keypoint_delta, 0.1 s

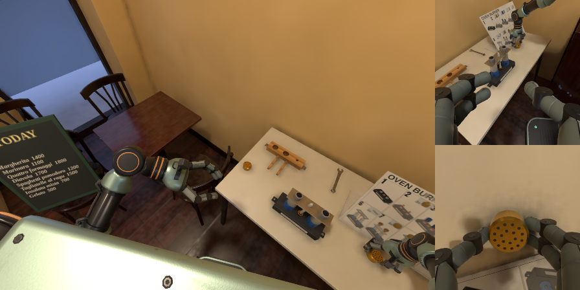R 657 863 72, 0 100 0, -51 0 86, 40, tips 0 -29 145, 12 28 147, -12 28 146. L -10 482 217, 88 46 -8, -14 11 -98, 42, tips 0 30 146, 12 -29 147, -12 -29 147. Base. Head 12 53. Camera 884, 0 80 60, 100 0 0

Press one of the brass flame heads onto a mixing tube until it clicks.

R500494501492501513508501485t500529489i500477493m500478493 L500500500500500496501500504t500500500i500500500m500500500 B500500500 E500500
